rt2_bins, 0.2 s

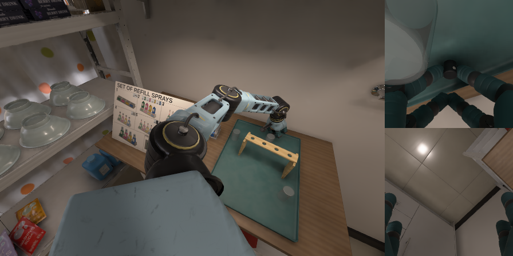R 536 -188 354, 0 0 -100, 0 100 0, 112, tips 19 -66 131, 19 66 131, -19 66 131, -19 -66 131. L 627 515 28, 43 8 -90, -19 98 0, 10, tips 19 15 130, 19 -12 130, -19 -6 130, -19 4 130. Base. Head 77 45. Camera 72 81 600, 15 69 -70, 98 -22 0

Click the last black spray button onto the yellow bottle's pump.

0 128 128 128 128 128 128 0 128 128 128 128 128 128 128 128 128 128 128 128 127 128 143 128 127 129 255 128 128 128 128 129 128 128 128 128 128 128 128 128 128 128 128 128
